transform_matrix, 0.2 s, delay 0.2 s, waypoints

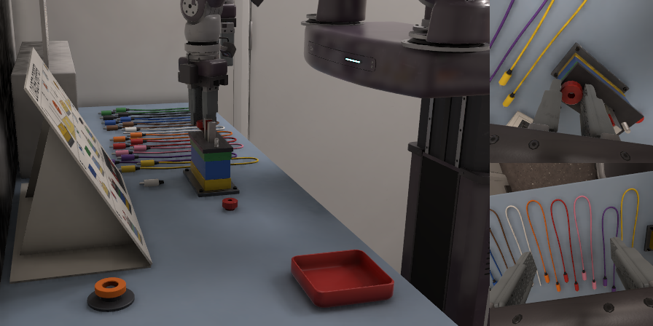R 234 -413 1059, 0 0 -100, 0 100 0, 94. L 335 -196 967, -1 1 -100, -44 90 1, 27. Base. Camera 671 1015 1264, -32 -90 -29, -94 33 1
right matrix: -1.000 0.000 -0.002 0.234 0.000 1.000 0.001 -0.413 0.002 0.001 -1.000 1.059; gripper: 0.094
left matrix: -0.899 -0.438 -0.007 0.335 -0.438 0.899 0.006 -0.196 0.003 0.009 -1.000 0.967; gripper: 0.027
base: 0.000 0.000 0.000

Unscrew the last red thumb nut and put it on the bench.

right matrix: -1.000 0.000 -0.001 0.234 0.000 1.000 0.000 -0.414 0.001 0.000 -1.000 1.059
left matrix: -0.901 -0.433 -0.004 0.331 -0.433 0.901 0.007 -0.196 0.000 0.008 -1.000 1.007; gripper: 0.023
base: 0.000 0.001 -0.001
